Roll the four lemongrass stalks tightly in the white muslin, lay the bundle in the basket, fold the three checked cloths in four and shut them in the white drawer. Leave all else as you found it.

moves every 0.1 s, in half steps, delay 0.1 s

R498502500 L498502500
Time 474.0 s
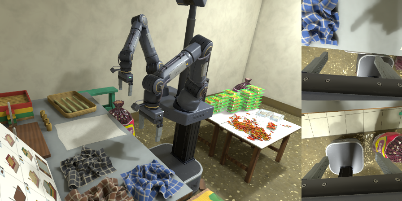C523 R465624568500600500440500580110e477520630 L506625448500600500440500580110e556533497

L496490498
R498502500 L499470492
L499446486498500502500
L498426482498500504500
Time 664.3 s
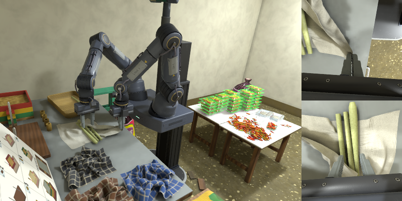C523 R428642484500600500424500435037e433544554 L470643488500600500583499556002e523524483

R499532494
R500530498
R502530500
R502522500
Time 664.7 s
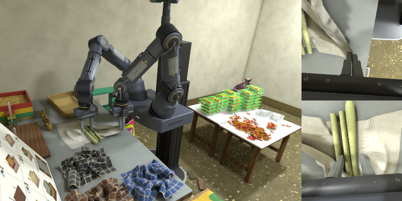C523 R427648483500600500424500435037e432548551 L470643488500600500583499556002e523524483

R502516500
R502508500
hold
hold
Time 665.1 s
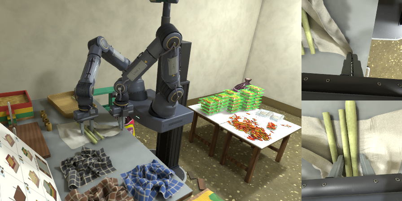C523 R427651483500600500424500435037e431549550 L471643488500600500583499556002e523524483

hold
hold
R504500500500500500496
hold
hold
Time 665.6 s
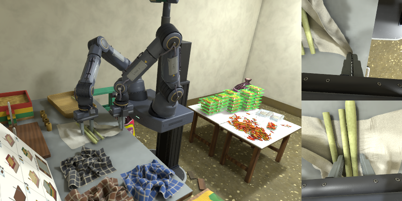C523 R427650483500600500424500435037e432549550 L471643488500600500583499556002e523524483

hold
R502502500500500502496
hold
R502502500500500500496
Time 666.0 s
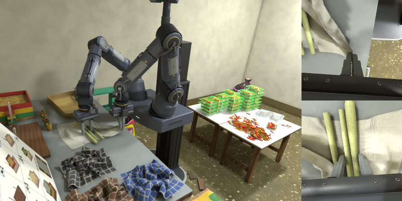C523 R427650483500600500424500435031e432549550 L471643488500600500583499556002e523524483

hold
R504502500500500500496
hold
hold
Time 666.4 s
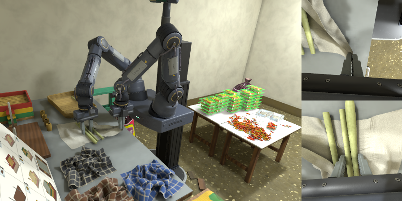C523 R427650483500600500424500435029e432549550 L470643488500600500583499556002e523524483

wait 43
R502504500
hold
hold
hold
hold
hold
hold
R500486498
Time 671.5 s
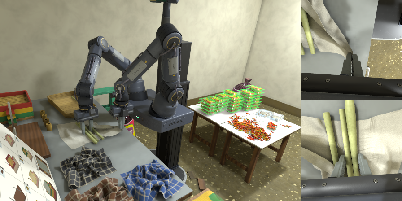C523 R427650483500600500424500435029e432549550 L471643488500600500583499556002e523524483

R495466493
R483446484
R470442479
R461448486
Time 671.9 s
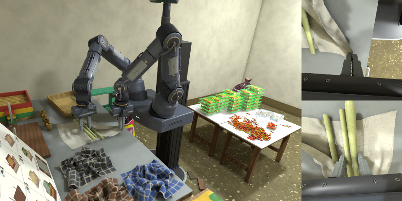C523 R424643481500600500424500435029e432548551 L471643488500600500583499556002e523524483

R459464504
R457476530500498500500
R459488552
R460494567
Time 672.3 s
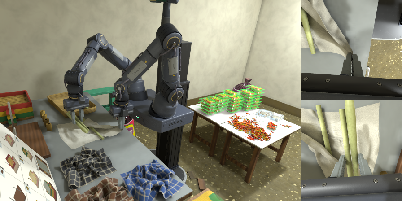C523 R415636484500600500424500435029e429546555 L470643488500600501583499556002e523524483

R459498571
R460498569
R459496571500498500500e469496551
R461496571e471498552
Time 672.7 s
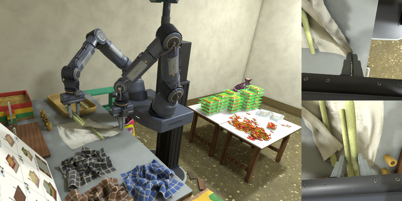C523 R405635498500600500424500435029e425541566 L470643488500600501583499556002e523524483

R459496571e473498550
R460496569
R459498571502498502500
R459498571
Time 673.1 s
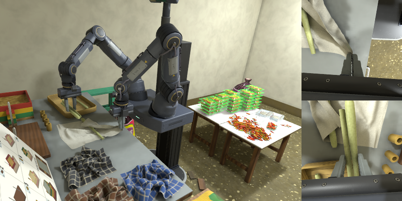C523 R396634513500600499425500434029e421538578 L470643488500600501583499556002e523524483

R459496571
R459496571
R462498567500498500500
R460496569
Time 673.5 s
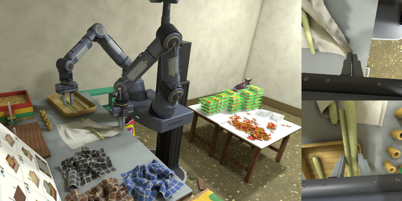C523 R387633528500600500426500433029e420535589 L471643488500600501583499556002e523524483

R460496569
R460496569
R460498569
R464502565500498500500
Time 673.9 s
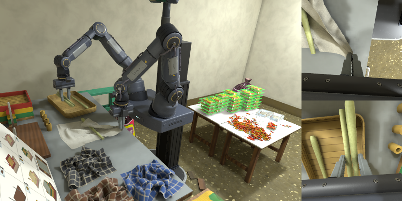C523 R378632542500600500426500432029e420534598 L471643488500600501583499556002e523524483

R466508559
R476528544
R485548527
R497560512
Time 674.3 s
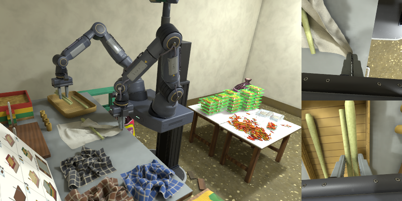C523 R371636553500600500427500432029e419535604 L471643488500600500583499556002e523524483

R500560504
R504554500
R504542498
R504524500
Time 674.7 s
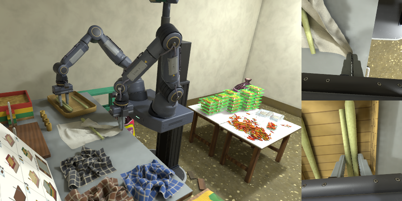C523 R371648554500600500427500432029e414540602 L470643488500600500583499556002e523524483

hold
hold
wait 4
R502504500502500500513
hold
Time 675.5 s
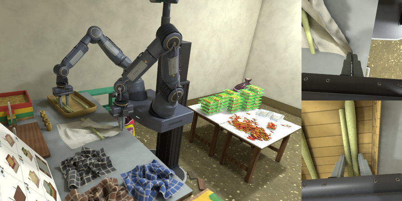C523 R371650554500600500427500432029e413541601 L471643488500600500583499556002e523524483

hold
hold
hold
hold
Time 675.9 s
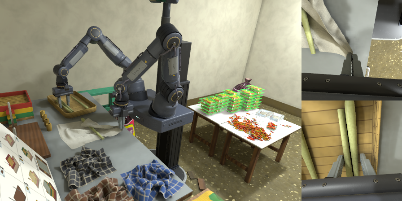C523 R371650554500600500427500432042e413541601 L470643488500600500583499556002e523524483

R504498500
hold
hold
hold
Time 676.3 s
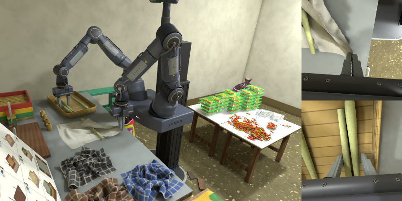C523 R371650554500600500427500432042e413541601 L471643488500600500583499556002e523524483

hold
hold
R504498500
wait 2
R502500498
hold
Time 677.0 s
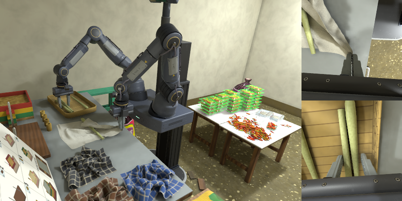C523 R371650554500600500427500432042e413541601 L471643488500600500583499556002e523524483

R502496498500500500496
R504478500
R504456498
R509438495
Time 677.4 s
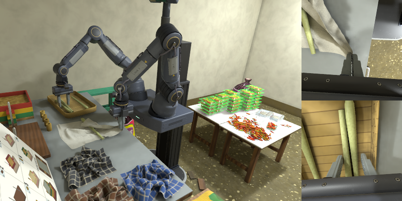C523 R371647554500600500427500432042e414540601 L470643488500600500583499556002e523524483

R517436486
R533452469500500500496
R549474452500502500500
R560492439500502500496
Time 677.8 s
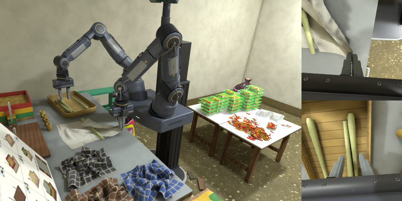C523 R375635550500600500427500432034e419535603 L471643488500600500583499556002e523524483

R564500436500502500500
R569504430500502500500
R567504432
R567504432500502500500
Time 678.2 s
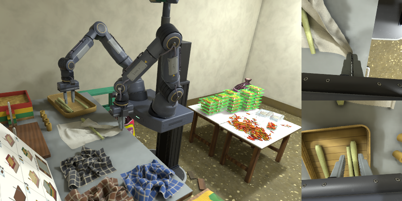C523 R388635536500600500426500433030e421533596 L471643488500600500583499556002e523524483

R564502434
R567502432500502500500
R567502432500502500500
R567504432
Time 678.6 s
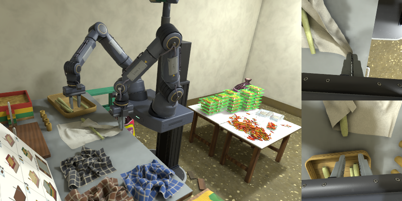C523 R401636522500600500425500434030e423534586 L470643488500600500583499556002e523524483

R566504434500502500500
R566502434
R567502432498502500500
R567502432498502500500
